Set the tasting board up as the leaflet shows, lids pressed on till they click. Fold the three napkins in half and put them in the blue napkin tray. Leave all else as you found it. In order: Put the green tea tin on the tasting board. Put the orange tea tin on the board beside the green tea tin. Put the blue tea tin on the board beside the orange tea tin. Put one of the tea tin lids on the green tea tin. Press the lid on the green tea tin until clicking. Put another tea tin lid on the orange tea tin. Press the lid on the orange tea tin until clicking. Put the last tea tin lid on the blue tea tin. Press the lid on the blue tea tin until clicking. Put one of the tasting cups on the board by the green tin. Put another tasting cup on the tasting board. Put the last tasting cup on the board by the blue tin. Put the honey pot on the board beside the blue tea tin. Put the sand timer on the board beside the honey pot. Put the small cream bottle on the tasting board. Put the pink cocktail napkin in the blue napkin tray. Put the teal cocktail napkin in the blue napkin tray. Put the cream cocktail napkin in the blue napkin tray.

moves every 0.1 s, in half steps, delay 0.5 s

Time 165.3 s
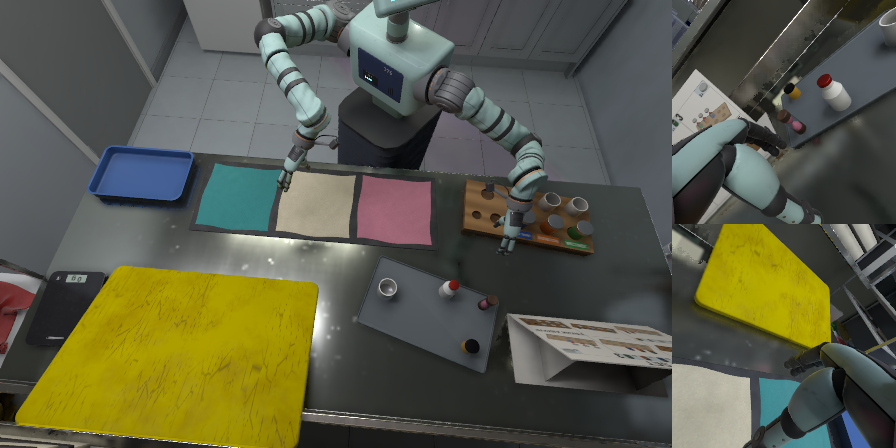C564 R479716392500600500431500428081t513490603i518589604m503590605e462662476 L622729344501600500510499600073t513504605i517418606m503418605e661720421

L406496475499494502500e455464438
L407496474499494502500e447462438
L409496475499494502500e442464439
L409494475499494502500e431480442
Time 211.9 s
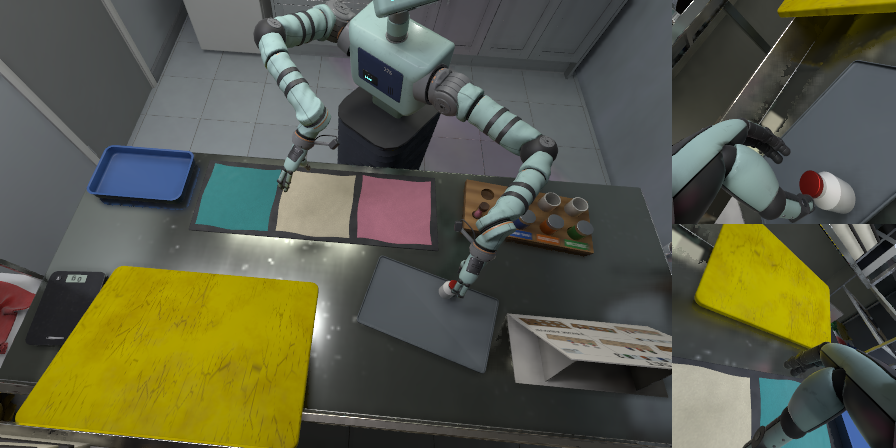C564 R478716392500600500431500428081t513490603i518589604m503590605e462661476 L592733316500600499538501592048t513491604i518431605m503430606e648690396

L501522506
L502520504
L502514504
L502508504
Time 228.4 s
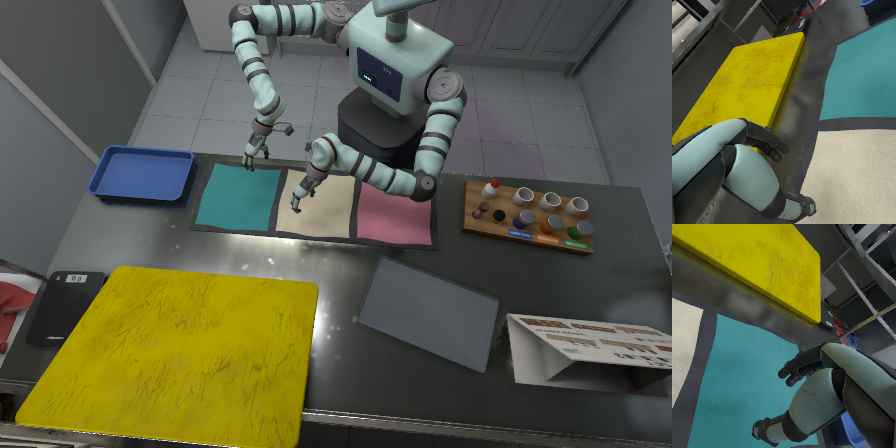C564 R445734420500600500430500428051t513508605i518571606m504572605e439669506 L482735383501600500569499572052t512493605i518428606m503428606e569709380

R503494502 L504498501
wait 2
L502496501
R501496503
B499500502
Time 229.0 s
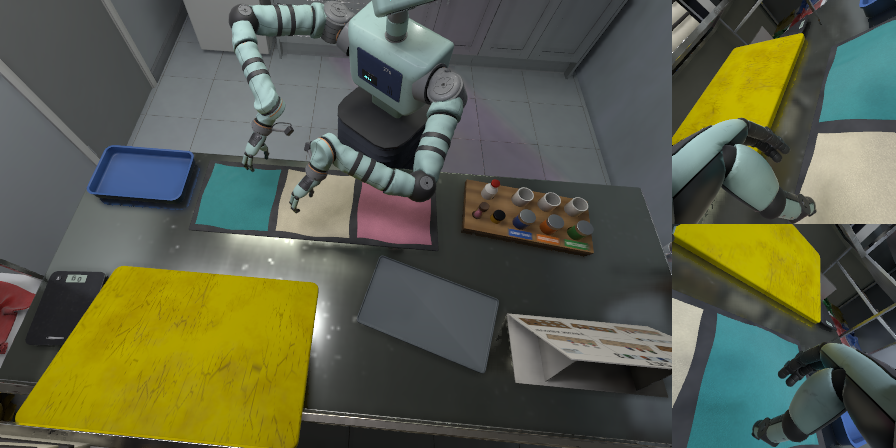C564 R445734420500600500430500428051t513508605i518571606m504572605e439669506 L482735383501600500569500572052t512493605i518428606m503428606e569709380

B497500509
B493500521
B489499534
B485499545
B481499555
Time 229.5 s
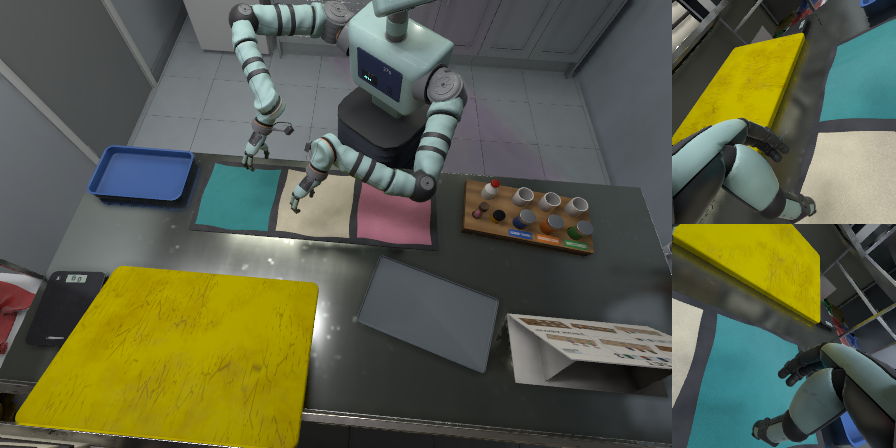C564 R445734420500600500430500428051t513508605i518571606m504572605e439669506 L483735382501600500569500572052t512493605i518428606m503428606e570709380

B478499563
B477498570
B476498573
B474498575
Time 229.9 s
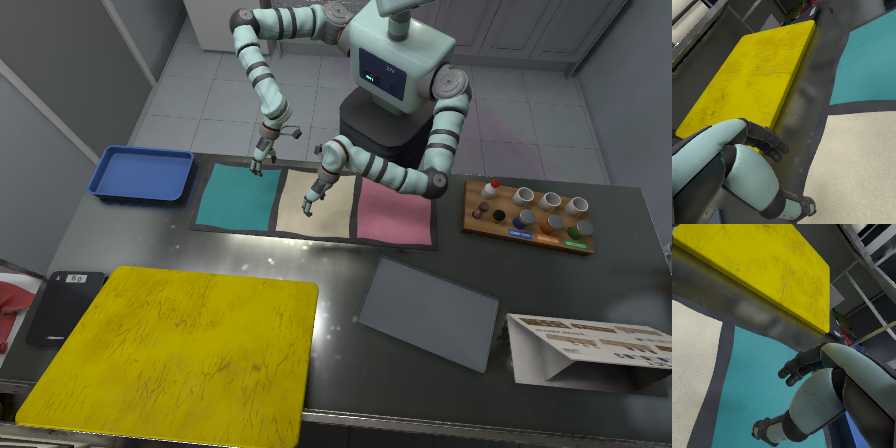C564 R456734412500600500437500422051t513508605i518571606m504572605e443669497 L498735378501600500562500578052t512493605i518428606m503428606e584709385

B474498575
B476498573
B478498567
B479499561
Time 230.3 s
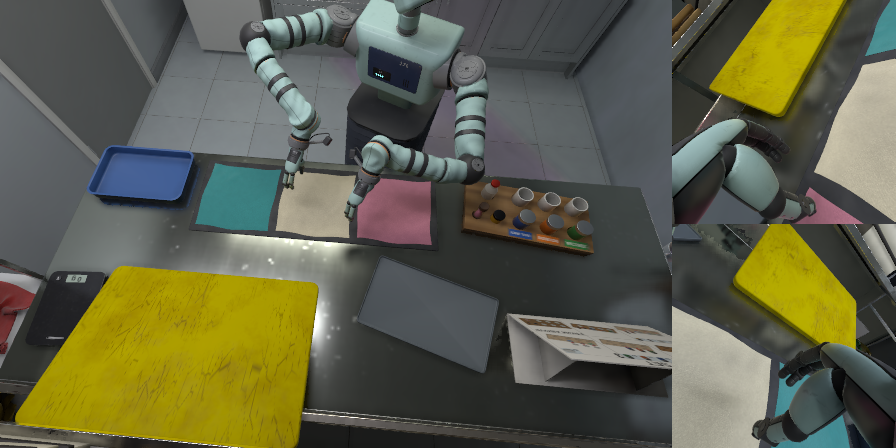C564 R484734400500600500455500411051t513508605i518571606m504572605e453669480 L531735376501600500545500589052t512493605i518428606m503428606e614709400

B482499552
B486499542
B490499530
B494500518
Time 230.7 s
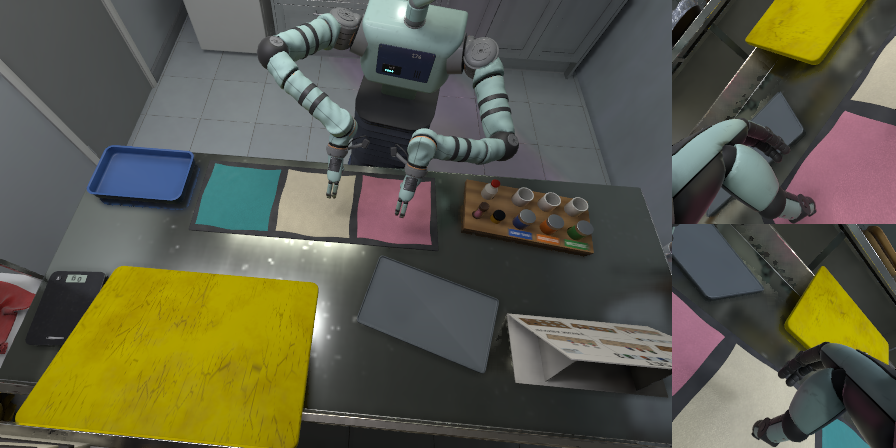C564 R515734394500600500476500403051t513508605i518571606m504572605e467669465 L567735380500600500524500597052t512493605i518428606m503428606e642709422

hold
hold
hold
hold
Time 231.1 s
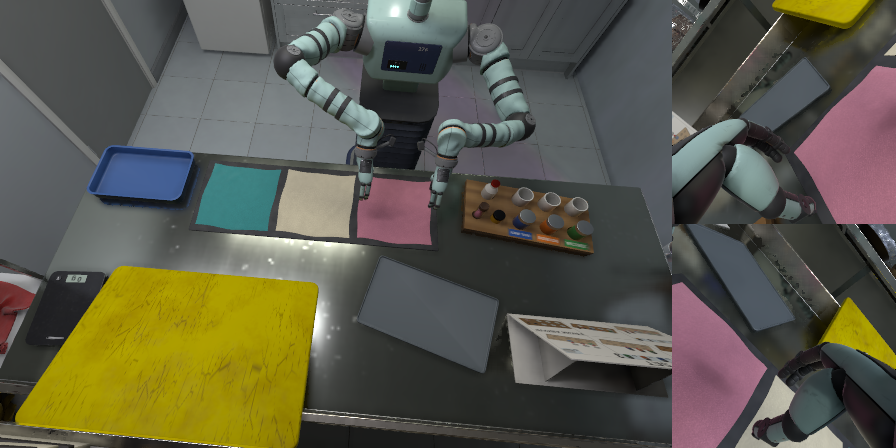C564 R534734393500600500489500401051t513508605i518571606m504572605e477669457 L587735387500600500511500599052t512493605i518428606m503428606e656709438

hold
hold
hold
hold
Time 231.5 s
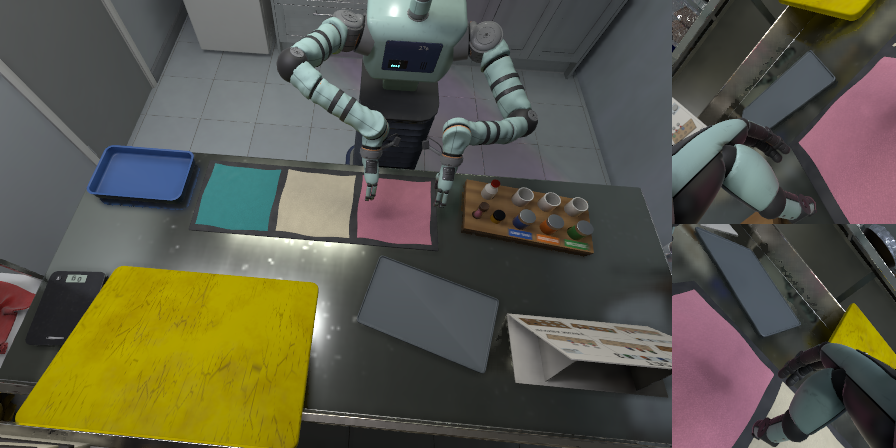C564 R536734393500600500490500401051t513508605i518571606m504572605e478669457 L588735387501600500510500600052t512493605i518428606m503428606e657709440

R499506502 L499506502
R498516503 L498514503
R498526503 L498524503
R498534503 L496532502
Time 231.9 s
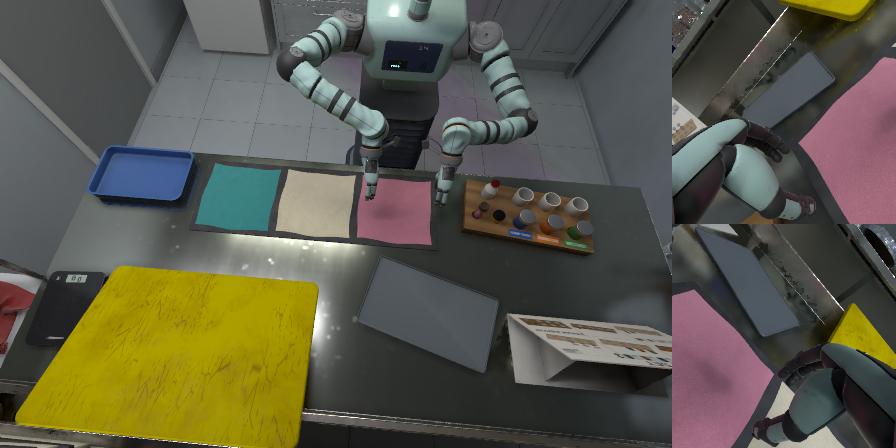C564 R536734393500600500490500401051t513508605i518571606m504572605e478669457 L589735387501600500510500600052t512493605i518428606m503428606e657709439

R498544503 L496542502
R495550504 L496550502500502500500
R495552504 L493552503
R495552504 L493550503
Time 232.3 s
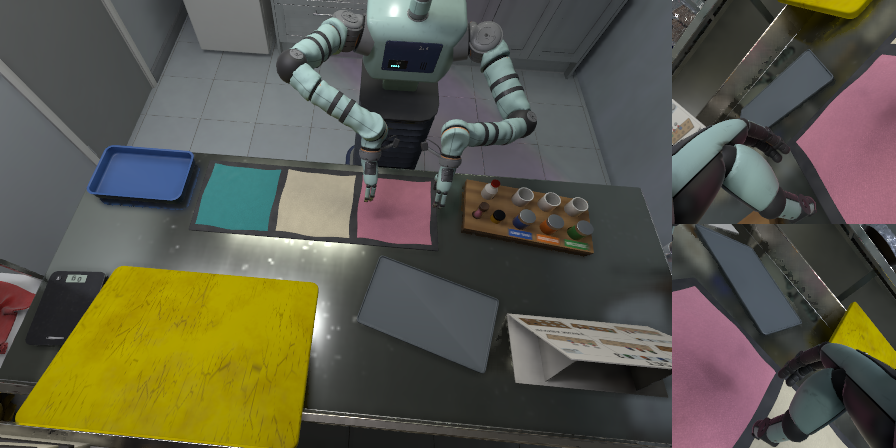C564 R535738393500600500490500401051t513508605i518572606m504572605e478671456 L588738387501600500510500600052t512493605i518428606m503428606e657711440

R497544505 L496542502499500502500
R498534503 L496532502
R498524503 L498522503
R498516503 L499514504
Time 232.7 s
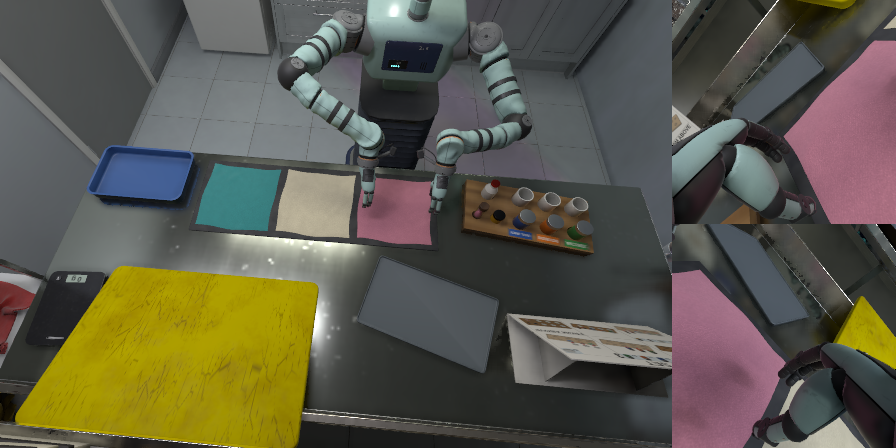C564 R534749393500600500490500401051t513508605i518572606m504572605e478678455 L587749387501600500510500599052t512493605i518428606m503428606e656717442

R501506503 L499506502
hold
L501496503
hold
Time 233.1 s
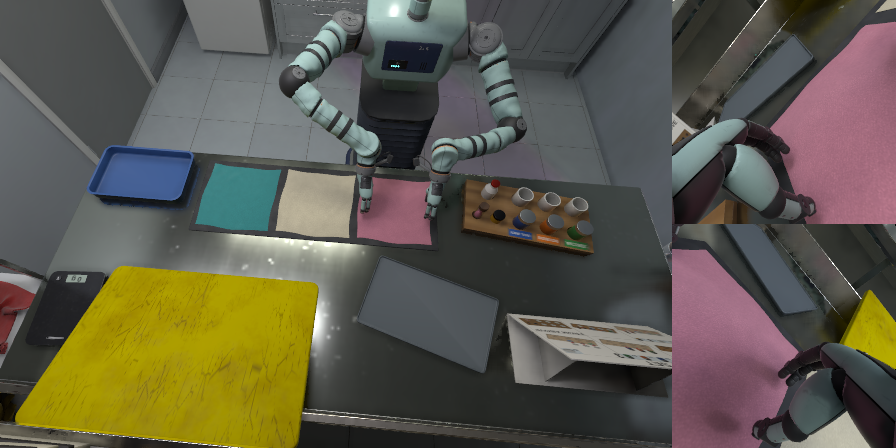C564 R534758394500600500490500401051t513508605i518572606m504572605e478683454 L586758387500600500510500599052t512493605i518428606m503428606e656722444

hold
R499500502 L501500503
R499504502
R501506503 L501500503
R501506503 L499500502
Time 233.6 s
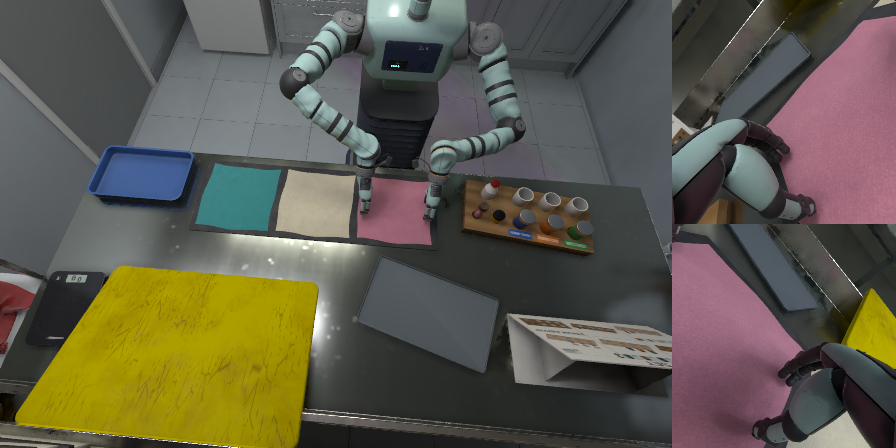C564 R534759394500600500490500401051t513508605i518572606m504572605e478684454 L586759387500600500510500599052t512493605i518428606m503428606e656722444

R499504502 L499500502
R499504502 L501500503
R499504502500502500500
L500500500
L500500500
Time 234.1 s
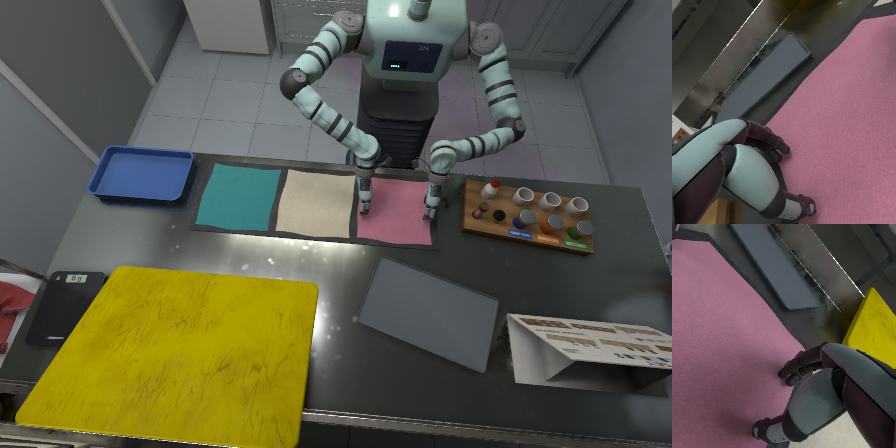C564 R534760394500600500490500401051t513508605i518572606m504572605e478685454 L586759387500600500510500599052t512493605i518428606m503428606e656723444

Ri500500499 L499500502
Ri500501499 L499500502
Rt501499500 L500500500
hold
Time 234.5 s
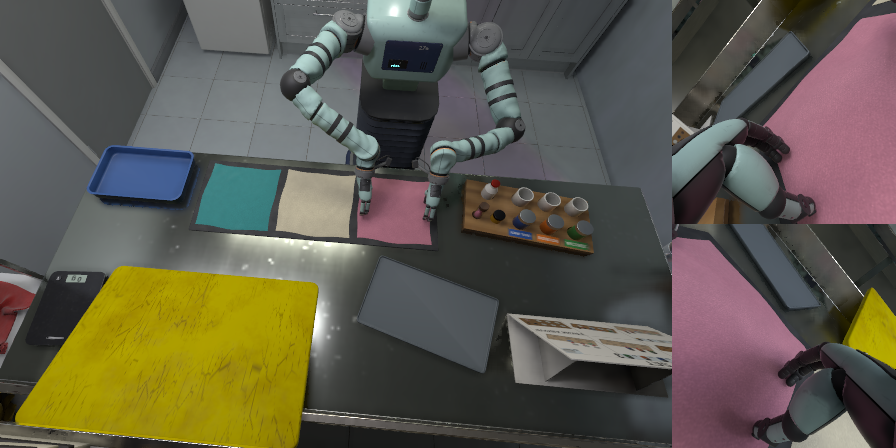C564 R534761394500600500489500401051t512508605i518571606m504571605e479685454 L586760388500600500510500599052t512493605i518428606m503428606e655723444

Ri500500501m500501501
hold
hold
hold
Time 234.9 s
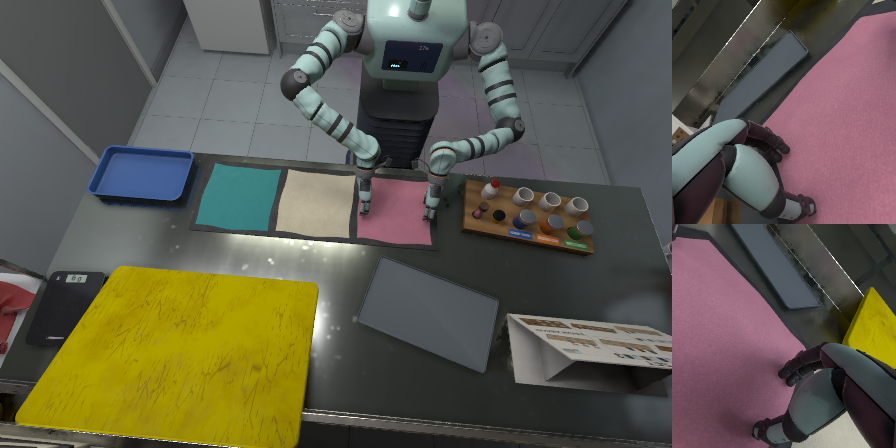C564 R534761394500600500489500401052t512507605i518572605m504571605e479685454 L586761387500600500510500599052t512493605i518428606m503428605e655723444

R501504503m499502501 L501500503m500499500
L501502503
Rt501499499i500499499
R499504502
L500502500
Ri500501500
Rt500500501 Lm501500500
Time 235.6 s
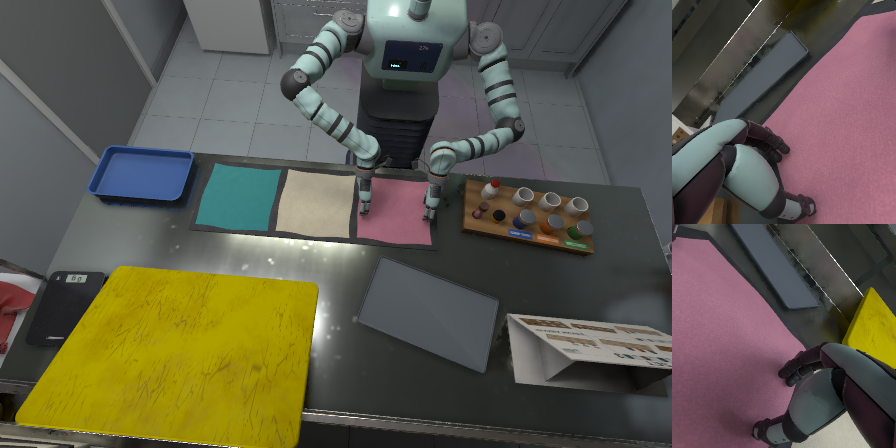C564 R534761394500600499489499401052t512507605i518572606m503571605e479685454 L586761388500600500510500599052t512493605i518428606m503428605e655723444

Rm500502501 L499504502
Li499501500
R499506502t499501500 Lt501500500
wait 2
Rt500505500i500494500m500495500 Lt501495500i500505500m500505500
R499504502
Ri500494500
Rt500505500i500495500m501500500 Li500505500m500505500
Ri500495500 L501502503
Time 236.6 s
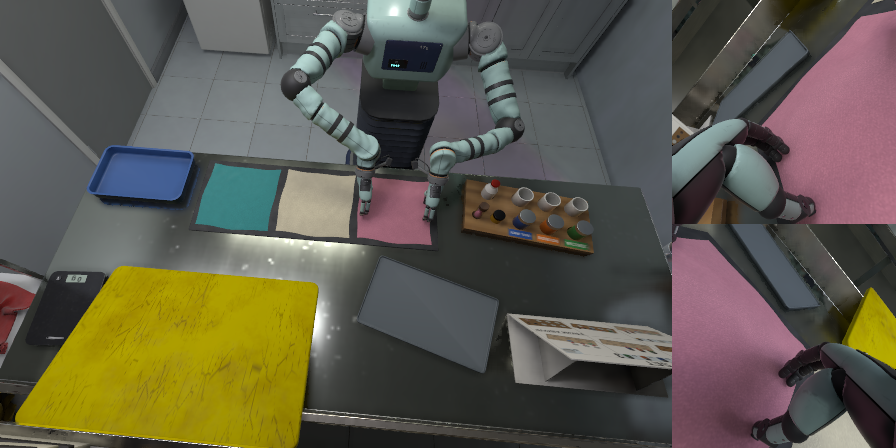C564 R534761394500600499489499401052t513507604i518572605m503572605e479685454 L586761388500600500510500599052t512493604i518428605m504428605e655723444

Ri500496500 Lt500499500m500505500
Rt500505500i500496500 Li500505500m500505500
Ri500496500 Lt500501500m500505500
L501504503m500505500
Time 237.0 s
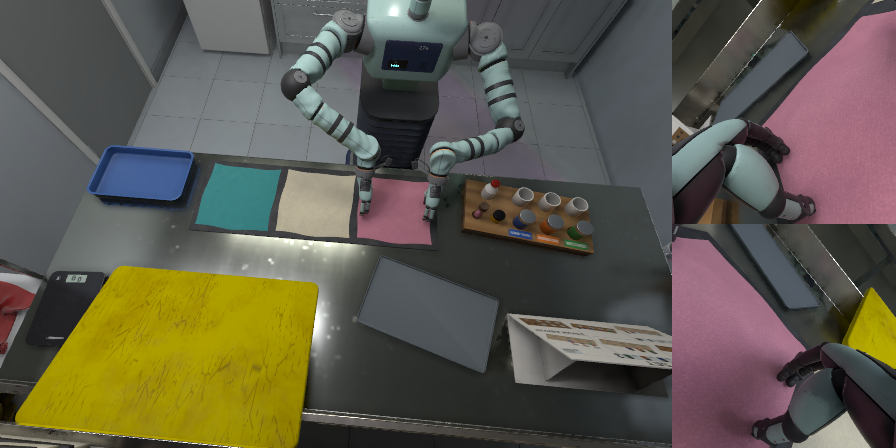C564 R534761394500600500489499401048t513507604i518565605m503571605e479685454 L586761387500600500510500599049t512492604i518430606m504431605e655723444

Rt499505500i500495500 L501504503i500505500m500505500
R499502502t499505500 Li500505500
Rt500505500i500499500 Li500505500m500505500
Rt500505500 Li500506500m500501500
R501504503t500505500
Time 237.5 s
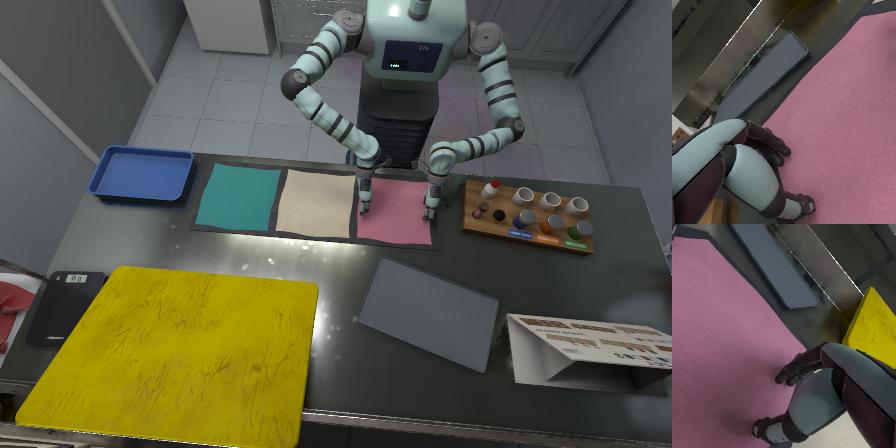C564 R534761394500600500489500401045t513509605i518562605m504571605e479685454 L586761387500600499510501599045t512492604i518432606m504436605e655723444

Li500506500
Rt500505500 Lt500492500i500507499m500503499
R499504502t500505500 L501504503t501479498i500515497m500507498
Lt503468492i499524493m500512496
Rt500505500 Lt503466489i499523492m500512496
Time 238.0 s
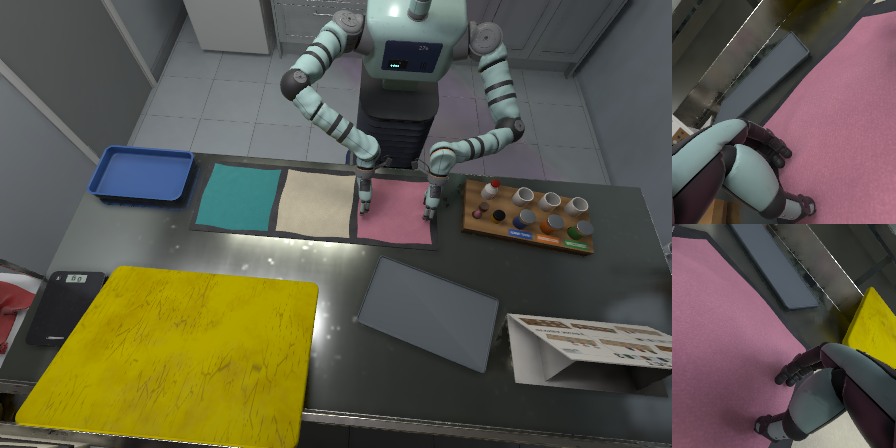C564 R534761394500600500489500401042t513512605i518562606m504571605e479685454 L586761387500600499510501599044t512493604i518434606m504437605e655723444

Rt500507499i500494499m500497500 L500502500t503474489i499516494m500511497
Rt501521495i499486496m500493499 Lt501486494i500511497m500509499
Rt503533490i499479493m500489498 L500500500t502485494i500512496
Rt503531488i499481493m500487497 L502502501t502483492i500514495m500506499
Rt502519492i500487496m500486498 L501504503t501481491i499515494m500507498
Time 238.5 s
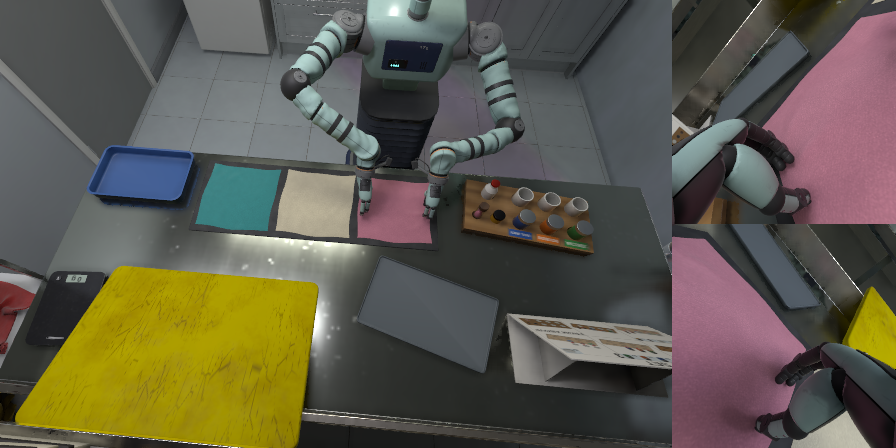C564 R534761394500600500489500401042t513513605i518562606m504572605e479685454 L586761388500600500510500599008t514470601i517453602m504447603e655724444

Rt502514494i500488497m500490499 Lt502480490i500516493m500507498
R501502503t502515494i500486496m500493500 L503504502i501517493m500508498
Rt503515493i499485494m500494499 Lt501483492i500516493m501508498
R502504501t504513494i499486494m500494499 Lt501482491m501508497
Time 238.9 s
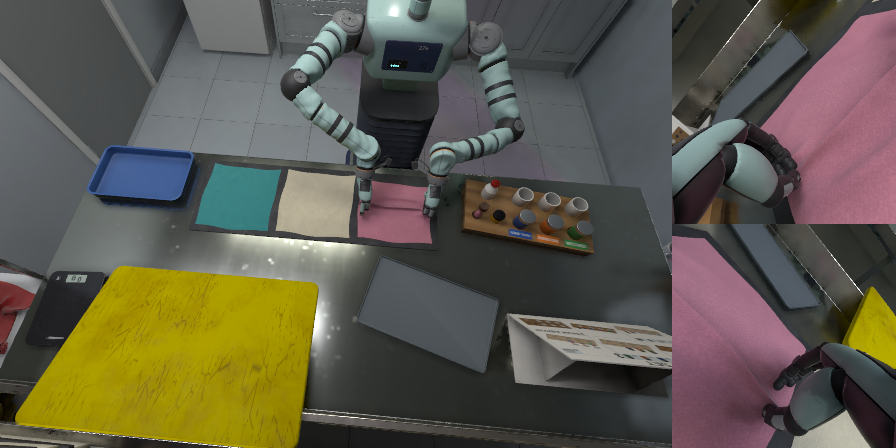C564 R533761394500600500489500401009t514535600i517546601m504567604e479685454 L586761387500600500510500599000t515466601i517456602m504455602e655723444

Rt504513494i498487494m500494499 Lt501481491i498518491m501508497
R500504500t504513493i498487494m500493499 Lt501480490m500509496
Rt505514492i499486493m500493498 L502504501i498519490
Rt505515492m500493498 Lt501479489i498520489
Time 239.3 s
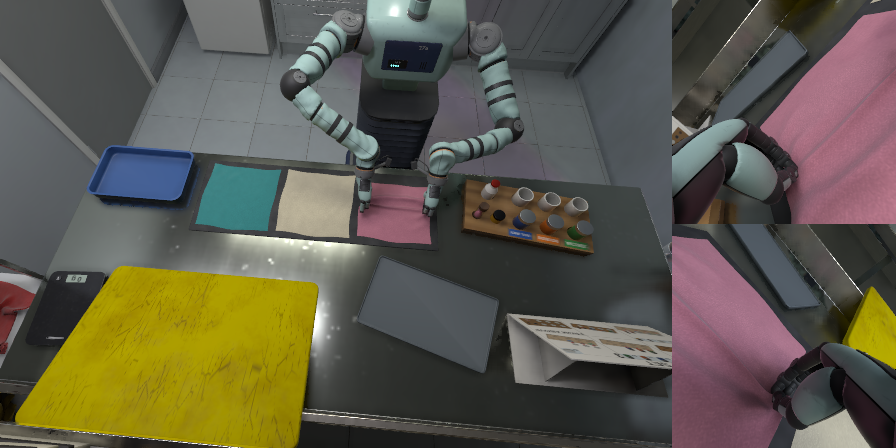C564 R533761394500600500489500401000t512542598i518542602m504554603e479685454 L586761388500600500510500599000t515462600i517458603m503458602e655723444

Ri498486493m500493498 L500504500m499509495
Rt506516492 Li498521489
Rt506517491i499486492m501492497 Lm499510495
Ri498486492m501492497
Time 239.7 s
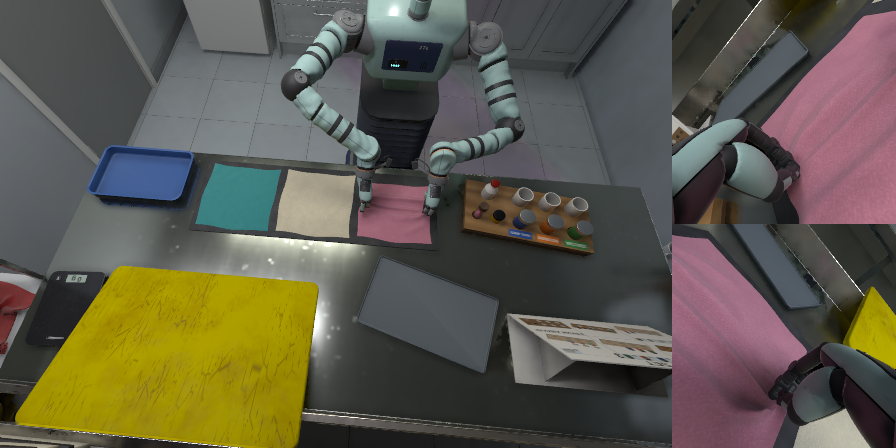C564 R534761394500600500489500401000t511543598i518539602m503552603e479685454 L586761388500600500511500599000t516462601i518457605m505459604e655723444

Lt501478488
Ri498485492
R498504503m501491497 Li498522488
Rt505517490 Lt501477487
Rt505518490i498485491
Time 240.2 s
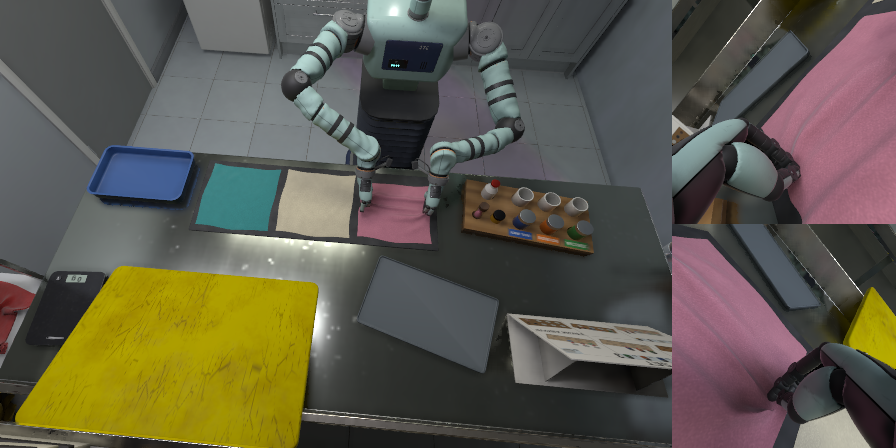C564 R534761394500600500489500401000t511543599i517538603m503552603e479685454 L586761387500600500511500599000t516463601i518458605m505460604e655723444

Lm500510495
Ri498485491 Li498522488
Rt506518489m500490496
Ri498484491 Lt502476487
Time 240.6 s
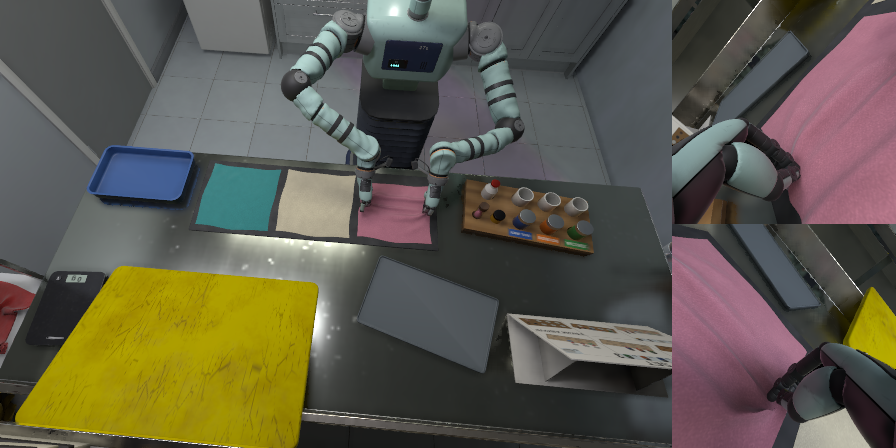C564 R534761394500600500489500401000t511543599i518537603m504551604e479685454 L586761387500600500511500599000t516463601i517458605m505460604e655723444

R497504501 Li497523488
Lm501508495
Rt506518489 Li497523487
Lt502475486i496523487m501509495
hold
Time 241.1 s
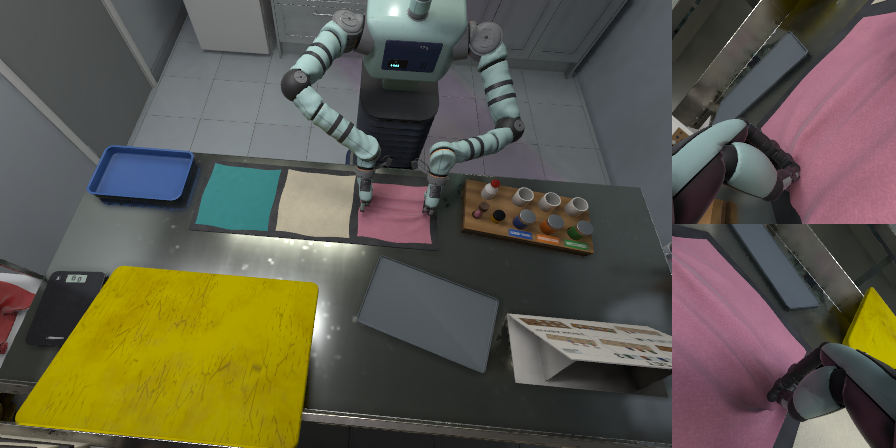C564 R534761394500600500489500401000t511543600i517537603m503551604e479685454 L586761387500600500511500599000t515463601i518458605m503463604e655723444

L501504503
R498506503
hold
hold
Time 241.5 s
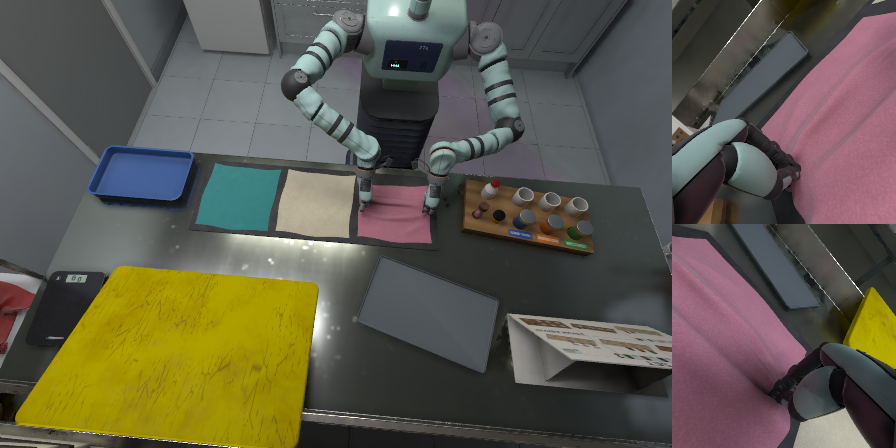C564 R534761394500600500489500401000t510544599i517536603m503550604e479685454 L586761387500600500511500599000t516463602i518458606m504463604e655723444

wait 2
R496500502 L502498501
R496496502 L502494501
R498488503 L501488503
R499482502 L501482503
R499480502 L501480503m501508495
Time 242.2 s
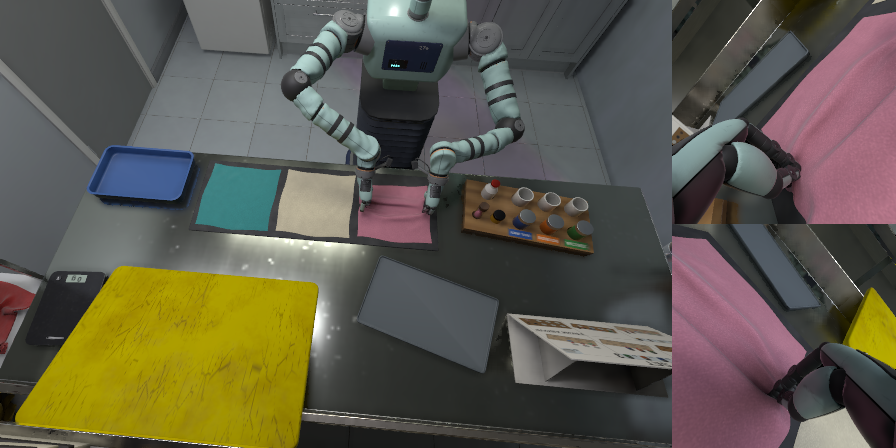C564 R534761394500600499489499401000t510544599i517536603m503550604e479685454 L586761387500600500511500599000t515462602i519458606m504463604e655723444

R499480504 L501478503
R501478503 L502478501
R502478501 L502478501
R501480503 L501480503
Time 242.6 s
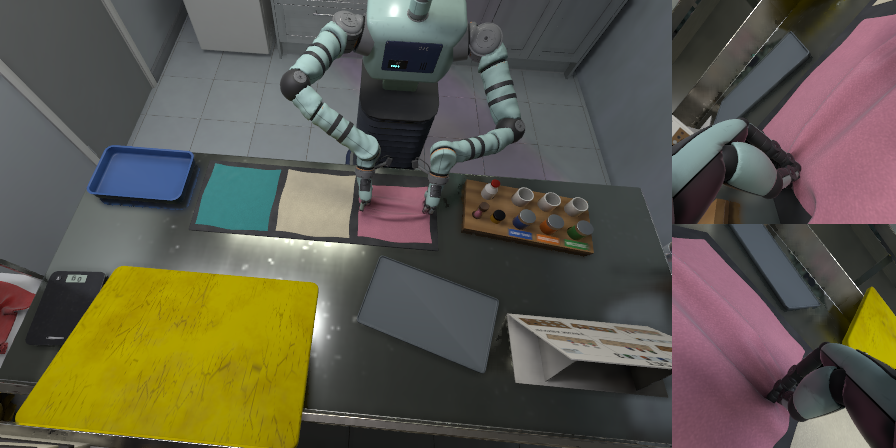C564 R534759394500600500489500401000t510544599i517535603m503550604e478684454 L586759387500600500510500599000t515462602i519458606m504464604e656722444

R501482503 L501480503
R499482502 L501482503
R499484502 L502484501
R499490502 L500490500
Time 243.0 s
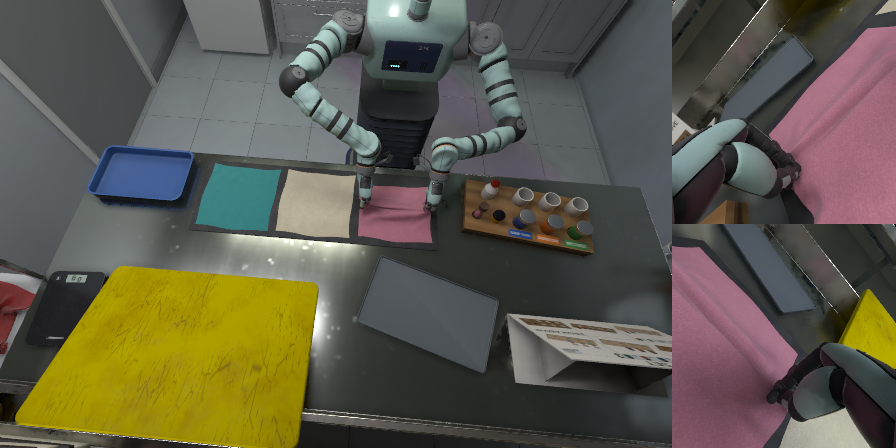C564 R534755394500600500489500401000t510544599i517535602m503550604e478681454 L586755387500600500510500599000t514462602i519458605m504465603e656721443

R501494503 L499494502
hold
hold
Li496523487
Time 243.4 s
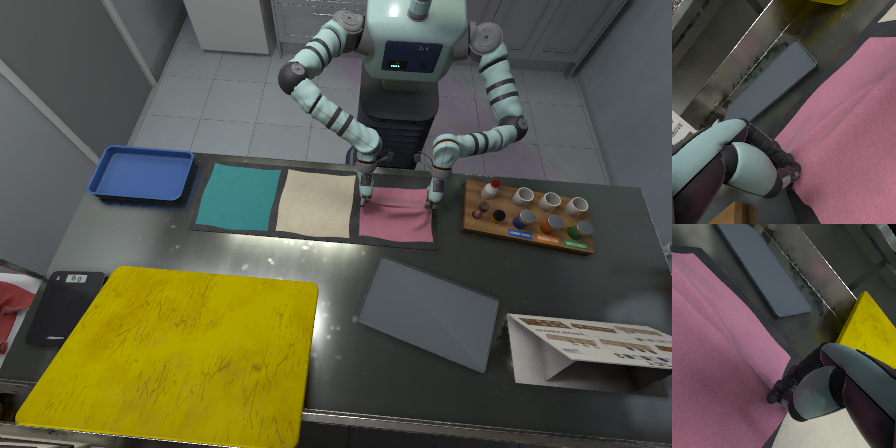C564 R534752394500600500489500401000t510544599i517535602m503550604e478679455 L586751387500600500510500599000t514462602i519458605m504465603e656719442

hold
R499492502 L501492503
R499486502 L501486503
R501478503 L501478503
R501472503 L502472501
R501466503 L502466501
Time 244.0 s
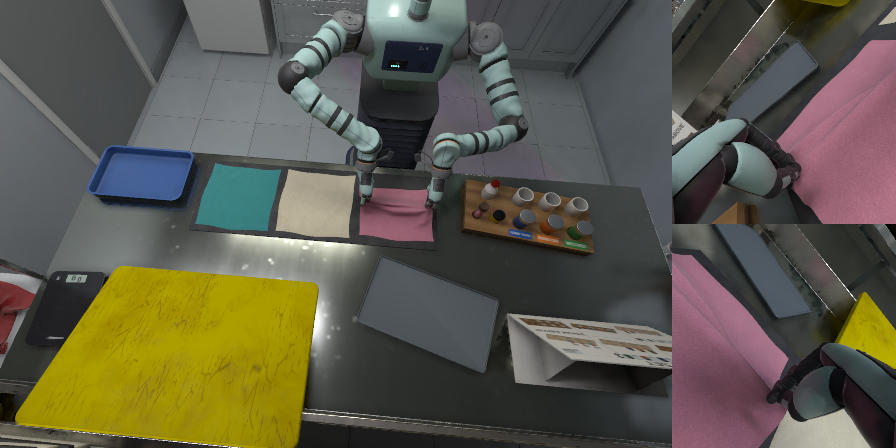C564 R534751394500600500489500401000t510544599i517535602m503550604e478679455 L586751387500600500510500599000t514462602i518458605m504465603e656719442

R500460500 L501462503500502500500
R500458500 L499460504
R499458502 L501458503
R501460503 L502458501
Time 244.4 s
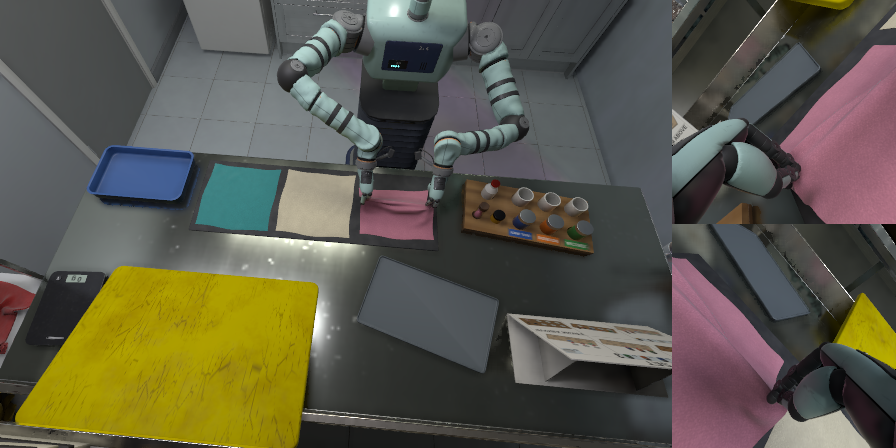C564 R533747394500600500489500401000t510544599i517535602m503550604e477676456 L586747387500600500510500599000t514462602i518458605m504465603e656717441

R501460503 L502460504
R499458502 L502460504
R499458502 L501460503
R502460501 L499460502
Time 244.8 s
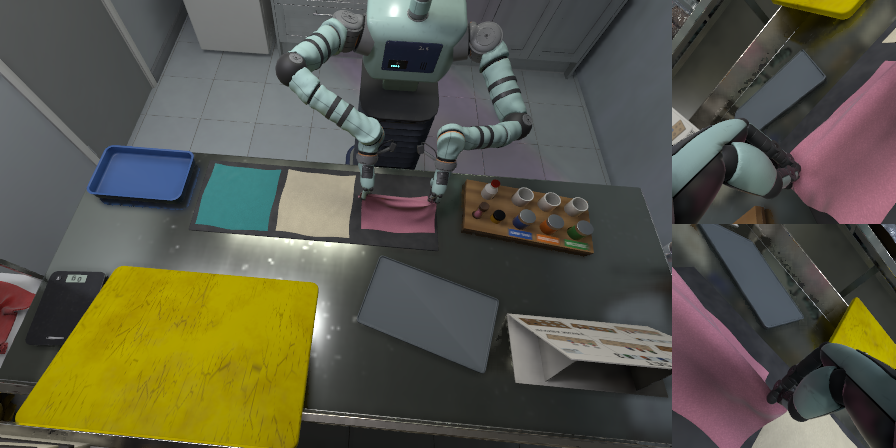C564 R533739394500600500489500401000t510544599i517535602m503550604e477672457 L586739387500600500511500599000t514462602i518458605m504465603e656713440

R502460501 L501462503
R499466502 L501464503
R499472502 L501472503
R501480503 L501480503
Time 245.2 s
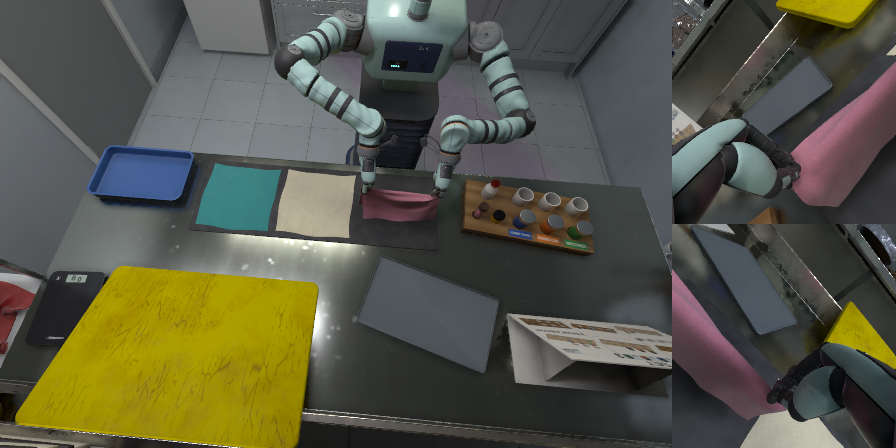C564 R533731393500600500489500401000t510544599i517535602m503550604e476667459 L586731388500600500511500599000t514462602i518458605m504465603e655708438

R501484503 L502484501
hold
hold
hold
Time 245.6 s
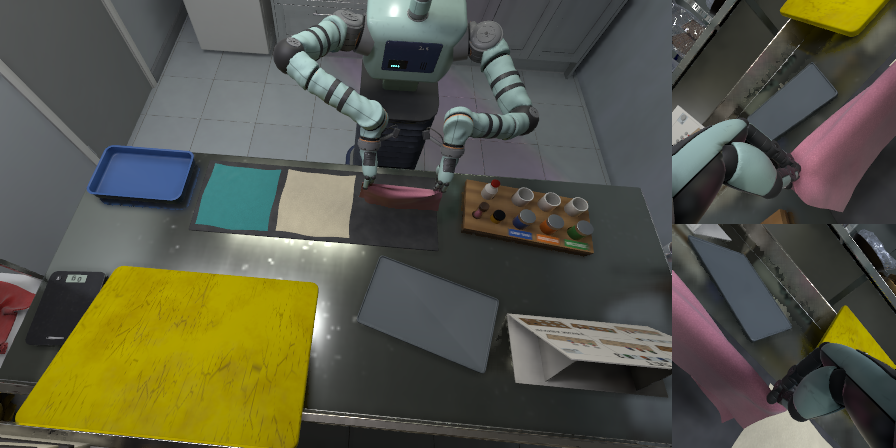C564 R533724393500600500489500401000t510544599i517535602m503550604e476663460 L586724388500600500511500599000t514462602i518458605m504465603e655703437

hold
hold
hold
hold
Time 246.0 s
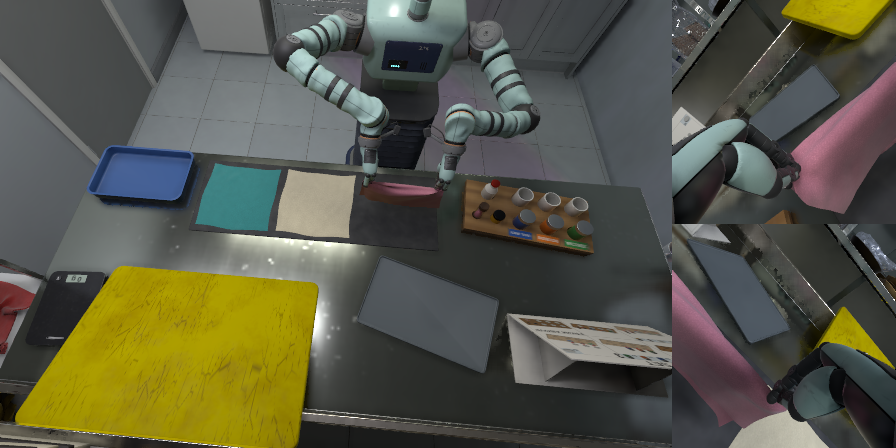C564 R533722393500600500489500401000t510544599i517535602m503550604e476663460 L586722388500600500511500599000t514462602i518458605m504465603e655702437

hold
hold
hold
hold
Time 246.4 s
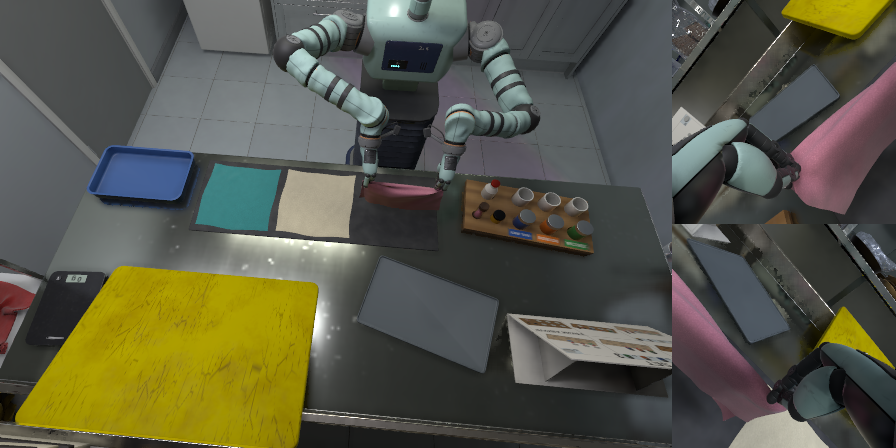C564 R533722393500600500489500401000t510544599i517535602m503550604e476663460 L586722388500600500511500599000t514462602i518458605m504465603e655702437

hold
hold
hold
hold
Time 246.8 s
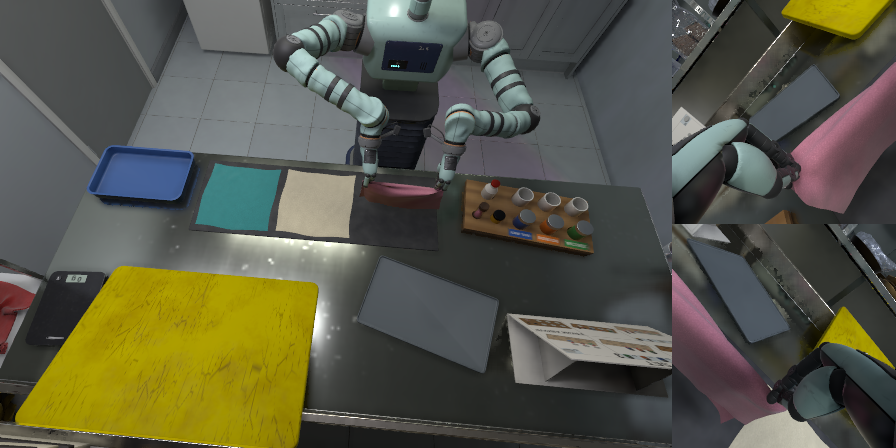C564 R533722393500600500489500401000t510544599i517535602m503550604e476663460 L586722388500600500511500599000t514462602i518458605m504465603e655702437

hold
hold
hold
R501496510 L502496511
